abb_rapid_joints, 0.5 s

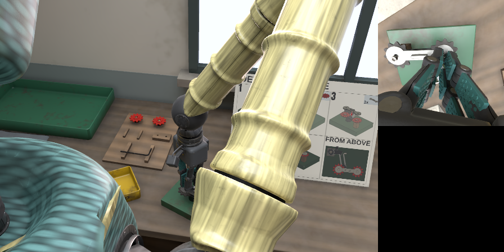R joints 131 19 25 125 -72 -32 118, 580 -134 98, 0 0 -100, 71 70 0, 7. Torso joints 662. Camera -182 -251 897, 77 12 -62, 15 -99 -1
MoveAbsJ [130.9,18.8,24.5,125.1,-72.4,-32.3,118.2], vmax, fine, tool0;
g_MoveTo 6.5;
Set_torso [662.2];

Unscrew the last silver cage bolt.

MoveAbsJ [126.3,24.4,31.7,124.2,-77.8,-40.5,62.8], vmax, fine, tool0;
g_MoveTo 0.0;
